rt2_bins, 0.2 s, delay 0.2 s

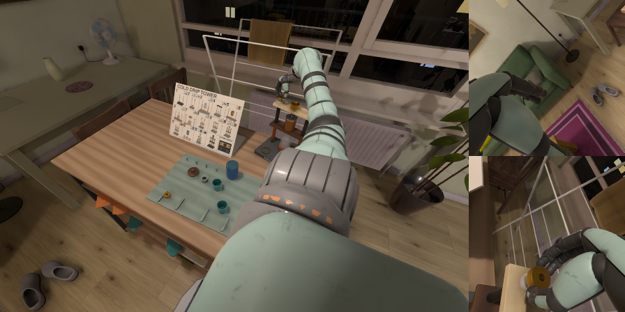R 192 -837 285, 0 0 -100, 70 -71 0, 23, tips 13 23 103, 20 59 105, 5 59 104. L 461 318 527, 0 0 -100, -100 0 0, 81, tips 13 10 103, 18 -89 104, 3 -90 105. Base. Head -63 46. Camera 30 -73 698, 31 -62 -72, -89 -46 0

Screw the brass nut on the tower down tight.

0 128 128 128 128 128 128 237 130 148 120 126 117 125 127 119 125 128 128 128 128 128 128 0 128 128 128 128 128 128 128 128 128 128 128 128 128 128
